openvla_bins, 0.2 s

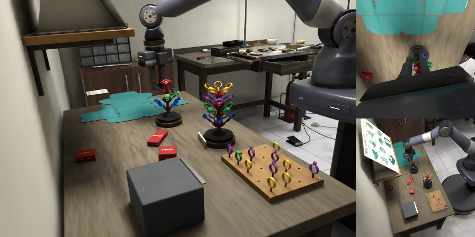R -68 -113 928, 6 94 35, 77 -26 58, 21. Base. Camera 1151, -6 -93 -36

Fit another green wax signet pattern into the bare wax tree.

129 130 128 128 128 128 47 128 128 128
